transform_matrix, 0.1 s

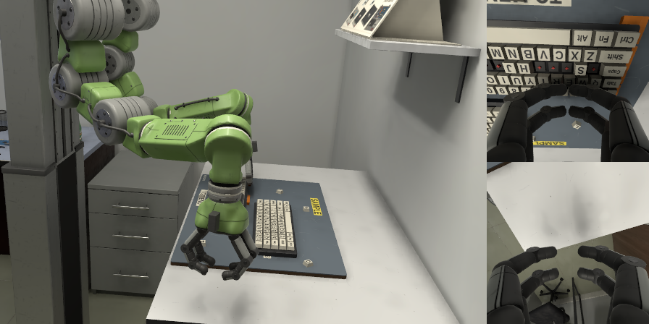R 407 -474 96, -2 -5 -100, 96 -28 0, 28, tips 18 -22 131, 18 22 131, -18 22 131, -18 -22 131. L 433 157 41, 15 0 -99, -1 100 0, 2, tips 18 9 131, 18 -9 131, -18 -9 131, -18 9 131. Base. Camera 459 -1273 575, -2 95 -31, 100 5 7
right matrix: 0.282 0.959 -0.016 0.407 0.958 -0.282 -0.051 -0.474 -0.053 -0.001 -0.999 0.096; gripper: 0.028; thumb: 0.018 -0.022 0.131; index: 0.018 0.022 0.131; middle: -0.018 0.022 0.131; ring: -0.018 -0.022 0.131
left matrix: -0.988 -0.005 0.153 0.433 -0.005 1.000 0.000 0.157 -0.153 -0.001 -0.988 0.041; gripper: 0.002; thumb: 0.018 0.009 0.131; index: 0.018 -0.009 0.131; middle: -0.018 -0.009 0.131; ring: -0.018 0.009 0.131
base: 0.000 0.000 0.000

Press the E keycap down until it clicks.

right gripper: 0.027
left matrix: -0.988 -0.005 0.154 0.432 -0.006 1.000 0.000 0.157 -0.154 -0.001 -0.988 0.040; gripper: 0.000; thumb: 0.018 0.005 0.131; index: 0.018 -0.004 0.131; middle: -0.018 -0.004 0.131; ring: -0.018 0.004 0.131
